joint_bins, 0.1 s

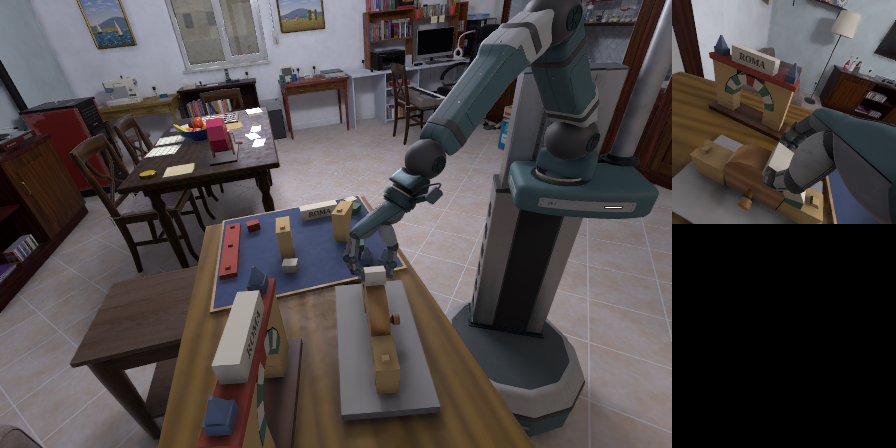R joints 43 30 101 6 37, 552 -415 169, 40 13 -91, 31 -95 0, 36, tips 15 19 125, 21 70 126, 5 71 125. Torso joints 636. Base. Camera 1025 -301 589, -79 -30 -53, -30 95 -9

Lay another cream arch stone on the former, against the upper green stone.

128 128 128 128 128 112 128 126 128 128 130 128 128 130 128 128 128 128 128
